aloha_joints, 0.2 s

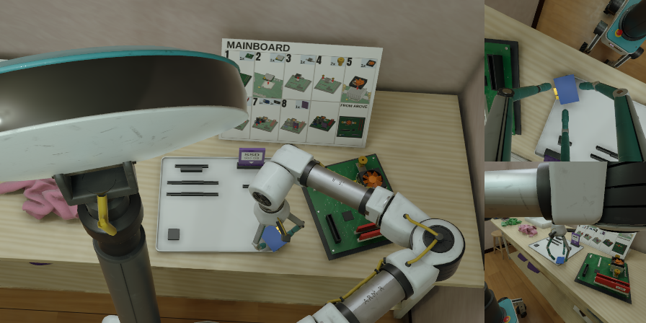R joints 104 50 -105 116 -94 83 154, 451 -173 38, 5 -8 -99, -3 100 -9, 67, tips 0 -40 199, 35 20 199, -35 20 199. Torso joints 279. Base. Camera -144 -151 1472, 48 6 -88, 17 -99 3
[1.812, 0.870, -1.832, 2.031, -1.643, 1.453, 2.696, 0.39, 0.000, -0.040, 0.199, 0.035, 0.020, 0.199, -0.035, 0.020, 0.199, 0.279, 0.000, 0.000, 0.000]

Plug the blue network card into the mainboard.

[1.802, 0.852, -1.848, 1.973, -1.595, 1.451, 2.646, 0.39, 0.000, -0.040, 0.199, 0.035, 0.020, 0.200, -0.035, 0.020, 0.199, 0.278, 0.000, 0.000, 0.000]
